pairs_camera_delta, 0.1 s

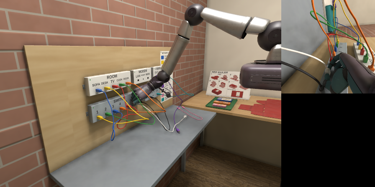R -39 64 959, -59 61 53, -53 21 -83, 4, tips 18 33 107, 19 58 108, 7 45 63, -10 43 56, -22 42 51. Base. Camera 1278, -4 -97 -24

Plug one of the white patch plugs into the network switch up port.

position x=-3 y=-1 z=+2 rotation rx=+0.1 ry=+0.0 rz=+0.1 grip=-4 thumb thumb_x=+2 thumb_y=+26 thumb_z=-17 index index_x=+6 index_y=-26 index_z=-23 middle middle_x=+0 middle_y=-1 middle_z=+1 ring ring_x=+0 ring_y=+0 ring_z=+0 little little_x=+0 little_y=+0 little_z=+0
